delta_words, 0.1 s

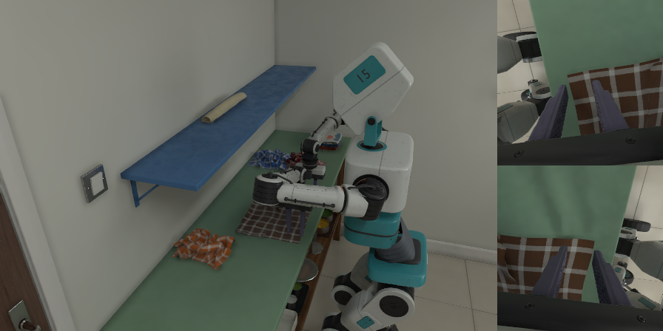R 238 955 1567, 0 100 0, 93 0 -36, 40. L 151 955 1319, -1 100 0, -93 0 36, 40. Base. Camera 999, -2 44 90, 100 4 0

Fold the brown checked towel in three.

R right 1 down 10 away 1 L left 2 down 10 tipaway 0 B500500500
